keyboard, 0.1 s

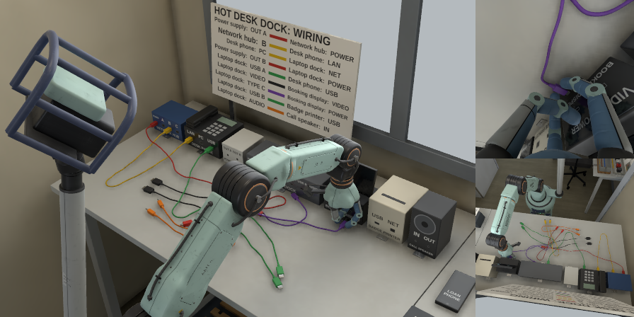R 211 1162 1290, 2 100 2, 63 -3 78, 28, tips 0 28 102, 16 10 146, -16 10 146. Base. Camera 1179, -4 58 81, 100 7 0

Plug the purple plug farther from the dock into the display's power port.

> f1
